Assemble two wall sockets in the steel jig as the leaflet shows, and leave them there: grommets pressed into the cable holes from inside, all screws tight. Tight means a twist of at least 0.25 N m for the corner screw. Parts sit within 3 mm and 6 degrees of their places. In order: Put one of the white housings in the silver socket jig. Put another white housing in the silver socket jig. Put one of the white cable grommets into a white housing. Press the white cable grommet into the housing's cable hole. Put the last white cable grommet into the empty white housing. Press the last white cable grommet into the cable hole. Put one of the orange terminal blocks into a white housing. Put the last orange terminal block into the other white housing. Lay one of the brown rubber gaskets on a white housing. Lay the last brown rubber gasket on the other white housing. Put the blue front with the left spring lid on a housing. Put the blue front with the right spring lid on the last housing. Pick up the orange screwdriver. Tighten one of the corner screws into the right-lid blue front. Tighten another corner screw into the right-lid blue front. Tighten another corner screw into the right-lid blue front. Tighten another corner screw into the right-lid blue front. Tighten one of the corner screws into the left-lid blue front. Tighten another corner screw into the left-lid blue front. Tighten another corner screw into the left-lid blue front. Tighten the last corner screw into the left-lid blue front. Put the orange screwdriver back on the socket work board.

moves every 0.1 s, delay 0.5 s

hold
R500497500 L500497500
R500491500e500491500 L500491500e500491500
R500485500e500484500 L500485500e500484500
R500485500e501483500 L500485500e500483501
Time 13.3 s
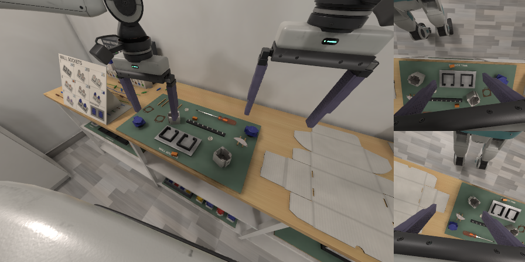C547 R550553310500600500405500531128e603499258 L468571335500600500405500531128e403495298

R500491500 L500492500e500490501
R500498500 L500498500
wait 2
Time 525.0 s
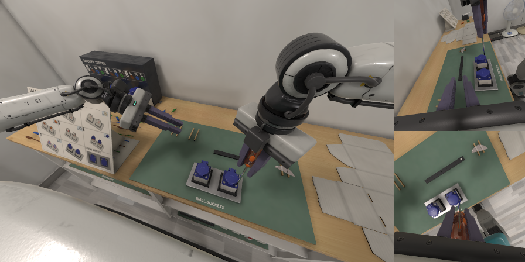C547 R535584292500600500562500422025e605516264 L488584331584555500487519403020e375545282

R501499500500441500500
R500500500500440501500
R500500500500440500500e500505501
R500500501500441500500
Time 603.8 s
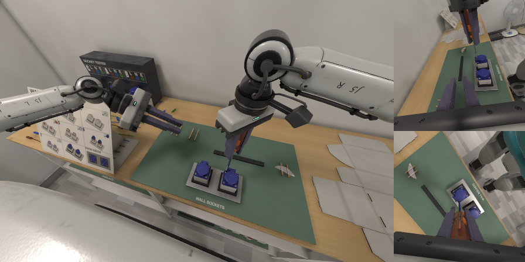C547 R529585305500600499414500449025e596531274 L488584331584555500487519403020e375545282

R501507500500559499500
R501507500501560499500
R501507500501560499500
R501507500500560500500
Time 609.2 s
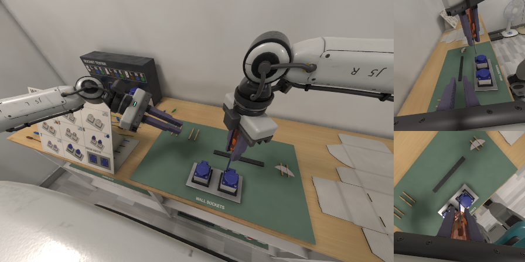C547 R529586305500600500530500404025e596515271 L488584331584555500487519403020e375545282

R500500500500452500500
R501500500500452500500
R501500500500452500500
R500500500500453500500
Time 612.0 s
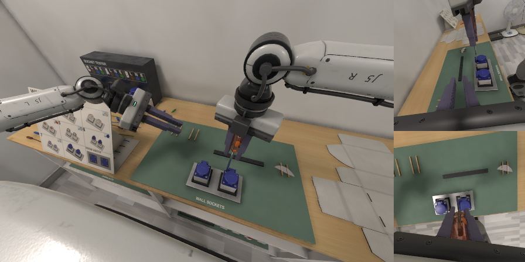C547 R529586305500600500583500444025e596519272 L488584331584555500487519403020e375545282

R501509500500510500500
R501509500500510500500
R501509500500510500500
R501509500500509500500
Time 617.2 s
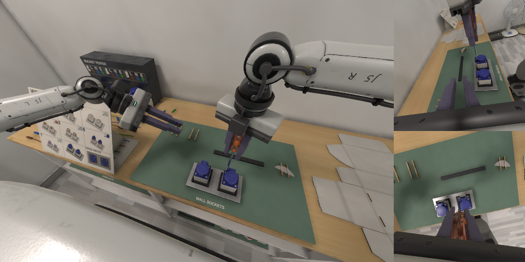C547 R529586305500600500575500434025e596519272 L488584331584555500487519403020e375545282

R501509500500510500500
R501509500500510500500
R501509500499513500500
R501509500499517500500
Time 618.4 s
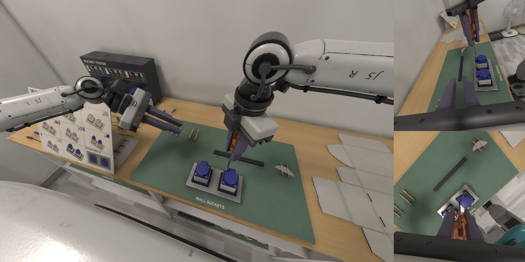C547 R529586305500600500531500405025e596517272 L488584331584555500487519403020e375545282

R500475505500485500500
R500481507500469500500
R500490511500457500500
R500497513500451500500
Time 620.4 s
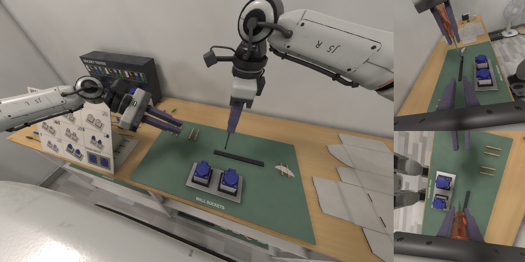C547 R530577325500600500516500599025e587523277 L488584331583555500487519403020e375545282

R500500507501471500500 L551500506489499467500
L544498504493499475500
R501499500500498500500 L538496501496499487500
L532495499498499496500e523512508
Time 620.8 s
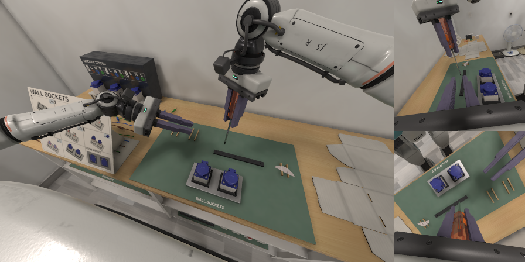C547 R530577331500600500441500581025e583524279 L501585332596529494490512401020e379553285

L523495499e513503509
L515497500500499500480e508502506
L507499500
hold
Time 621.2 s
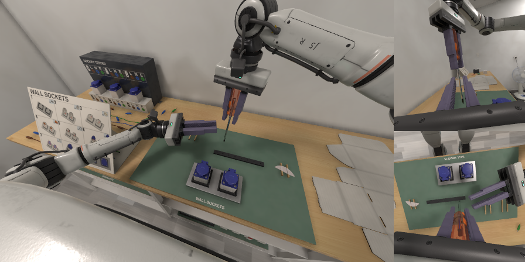C547 R530577334500600500416500555025e581525280 L522585334599484494494500400020e398583288

L500500499
hold
hold
hold
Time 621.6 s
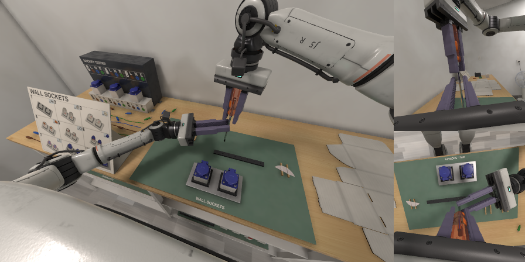C547 R530577334500600500416500555025e581524280 L531582334598482495495500400020e406586291

hold
R500500500500500500519
hold
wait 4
R495499492
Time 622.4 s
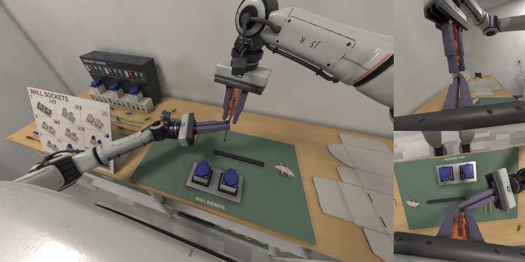C547 R530577334500600500416500555025e581524280 L531583333598482495495500400005e406587291

R485495478
R488496464500499500500
R504502455500497500500
R525508455500496500500
R542512461499495500500e550507474
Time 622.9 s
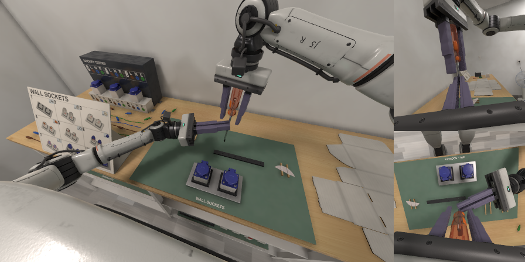C547 R530577334500600500416500555044e581524280 L531583333598483495495500400005e406586291

R551515466498494500500 L506506503503501507500
R554516467498493500500 L515518509507501520500
R555515468499493500500 L520525513509500530500
R555515468499494500500 L519527515510499533500e509447541
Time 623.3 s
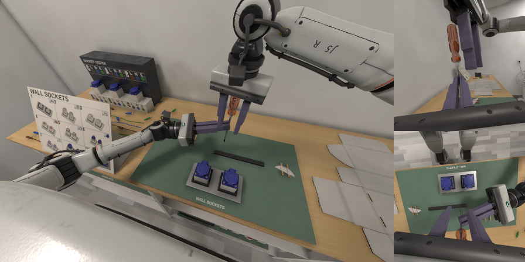C547 R527576320500600501415500553044e588525277 L531583333598482495495500400005e406586291

R554515467499494500500 L517527516510499532500e518449537
R552515468499494499500 L517526516510500531500e529447536
R548513471499494499500 L516525516510500531500
R543511474499495500500 L514524517510499532500
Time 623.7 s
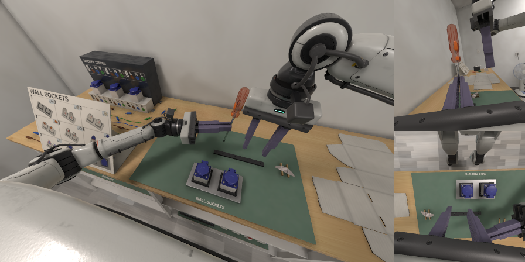C547 R547582304500600501411499545044e610529264 L535586335600496493493504400005e406581297

R532509480499496500500 L513523518510499532500
R516505490 L513523519511499532500
R504501498 L512524518511499531500
L512526517510499530500
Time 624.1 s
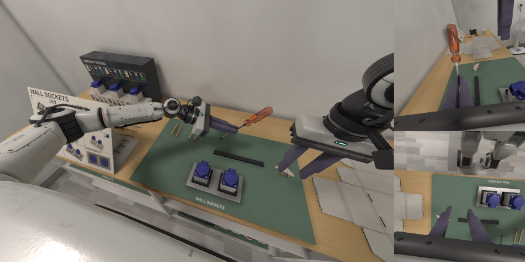C547 R570588290500600501407499537044e627534241 L543598341590544497489515402005e414558314

L510528513508500525500
L507530507505500515500
L503531502502500506500
L501528500
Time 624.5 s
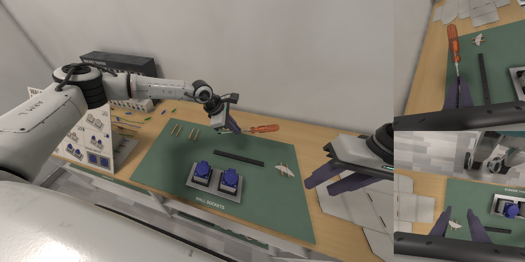C547 R584592282499600500405499531044e632537225 L549609349559581507480523405005e439538323

L500522499500500500500
L500514498
L501507499
L500504499
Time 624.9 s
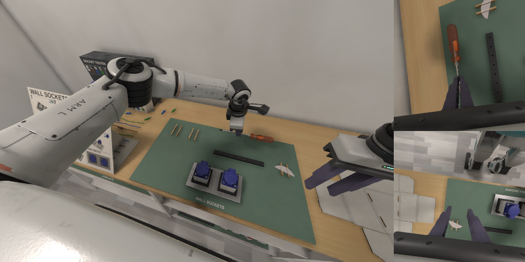C547 R584592282500600500405500531044e632536225 L553621355526595518471526408005e467536318

hold
hold
L499503499500500501510
L499503499500500501507
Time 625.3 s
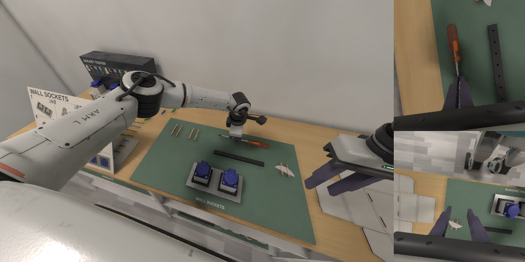C547 R584592282500600500405500531044e632536225 L554631355524595519471526408005e471542317

hold
hold
L500502500
hold
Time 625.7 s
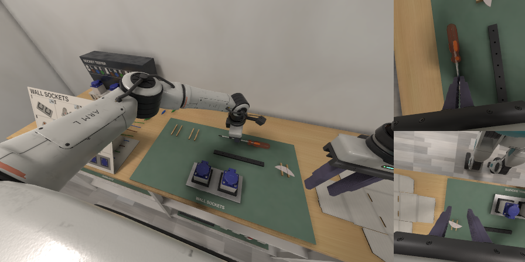C547 R584592282500600500405500531044e633536225 L554631355525595519471526408005e470542317

L500499500
L499497499
L498492498
L496486497
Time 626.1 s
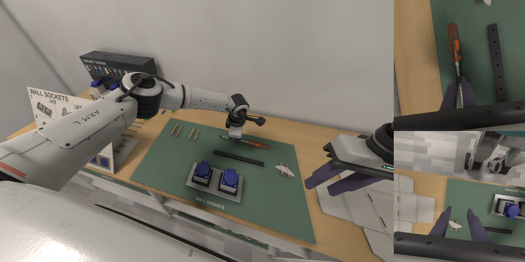C547 R584592282500600500405500531044e632536225 L553632355525595519471526408012e470543317

L496480497
L496475497
L490473495499501501538
L476471491499504502500
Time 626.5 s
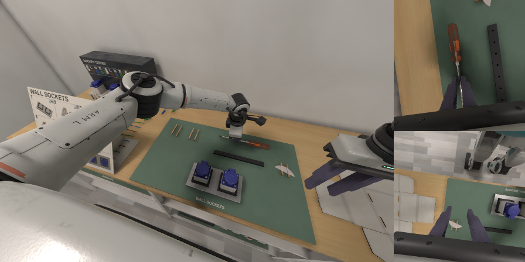C547 R584592282500600500405500531044e632536225 L553631355524595519471526408012e470542317

L461473488498506503500
L448479484497508505500e453476505
L442485481497509506500
L441486481497509506500
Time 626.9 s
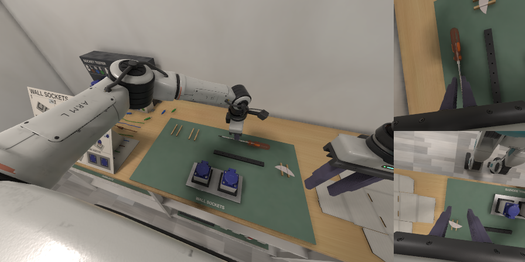C547 R584592282500600500405500531044e632536225 L551621353524595519471526408012e467536319

L441486481497509506500
L440486481497509506500
L440487481497509506500
L440487481496509506500e451491484
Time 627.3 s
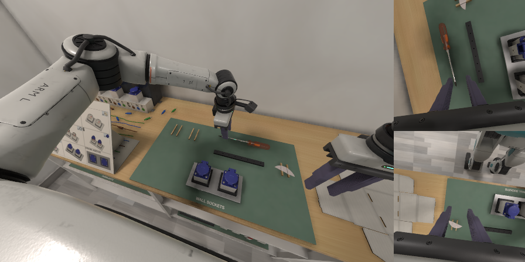C547 R584592282500600500405500531044e632536225 L533611347521597515461522411047e451526321

L440486481496509506500e454492481
L440486481497509506500e453495477
L440486481497509506500
L439486481497509507500
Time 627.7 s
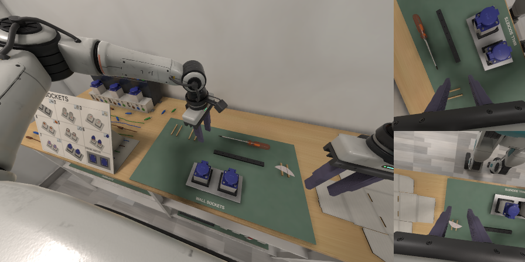C547 R584592282500600500405500531044e632536225 L507604340515598510448516416050e428520319

L443487482497509506500
L450488484497508505500
L463491489498506504500
L482497495498503503500
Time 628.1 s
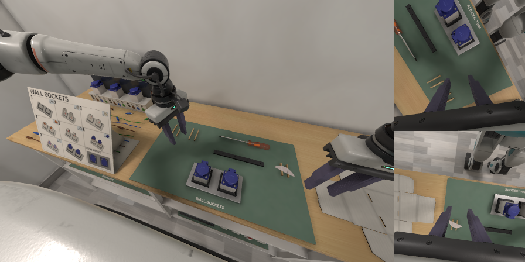C547 R584592282500600500405500531044e632536225 L481598331509600505436509424050e406517311

L495500499
hold
hold
hold
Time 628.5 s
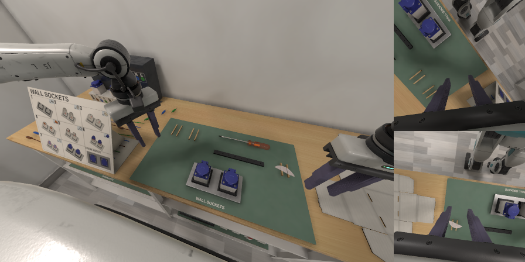C547 R584592282500600500405500531044e633536225 L458592324502600501427502432050e388521298

hold
hold
hold
hold
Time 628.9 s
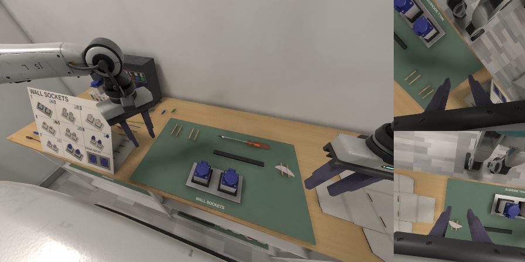C547 R584592282500600500405500531044e632536225 L456592324500600500425500433050e386522296

hold
hold
hold
hold
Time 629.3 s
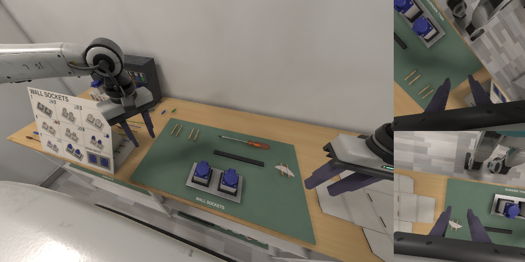C547 R584592282500600500405500531044e632536225 L456592324500600500425500433050e386522296

hold
hold
hold
hold
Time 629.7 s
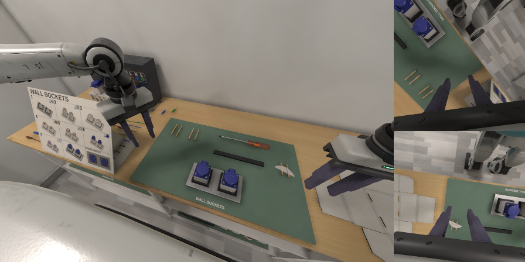C547 R584592282500600500405500531044e632536225 L456592324500600500425500433050e386522296

done
